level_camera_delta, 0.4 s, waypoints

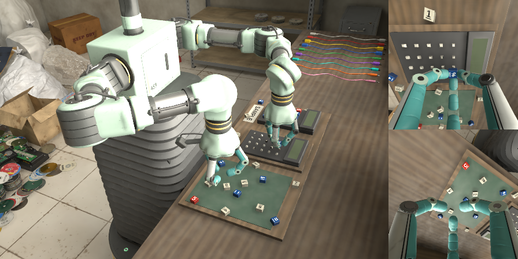R 22 605 661, 0 100 0, 47 0 88, 26, tips 0 -21 133, 18 10 133, -18 10 133. L 213 678 878, 1 100 0, 100 0 3, 12, tips 0 17 146, 15 -9 146, -7 -4 146. Base. Camera 744, -4 57 82, 100 8 0

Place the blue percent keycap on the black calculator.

R500500500t500500500i500500500m500500500 L502505502501500501488t500495498i495505498m503501499 B500500500
